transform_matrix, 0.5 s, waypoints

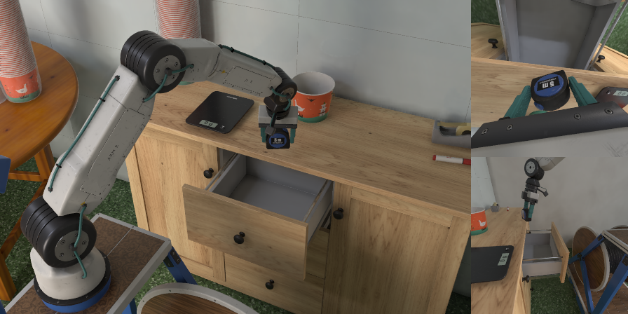R -7 -699 898, 9 -23 -97, 93 37 0, 73. Camera -562 594 1948, 37 -69 -62, -89 -45 -3
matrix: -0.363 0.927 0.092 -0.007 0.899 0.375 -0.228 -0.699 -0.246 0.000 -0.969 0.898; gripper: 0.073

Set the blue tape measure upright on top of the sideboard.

matrix: -0.363 0.927 0.093 -0.006 0.898 0.374 -0.231 -0.797 -0.249 0.000 -0.968 0.880; gripper: 0.063
